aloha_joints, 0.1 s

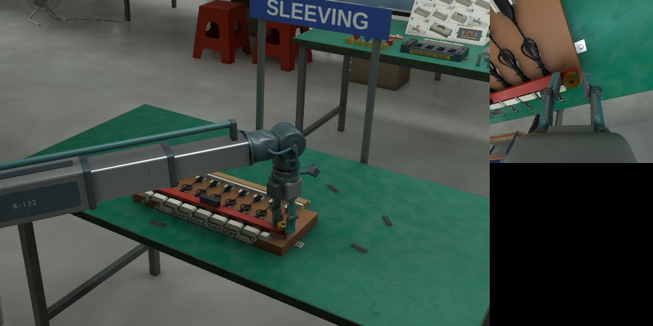R joints 4 93 155 156 0 -93 -20, 817 -52 71, 0 0 -100, 28 -96 0, 38. Torso joints 546. Base. Camera 186 -1218 903, 37 81 -45, 91 -41 1
[0.068, 1.627, 0.155, 0.156, 0.001, -1.629, -0.349, 0.39, 0.546, 0.000, 0.000, 0.000]

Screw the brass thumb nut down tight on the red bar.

[0.068, 1.627, 0.155, 0.156, -0.001, -1.629, -1.081, 0.39, 0.546, 0.000, 0.000, 0.000]
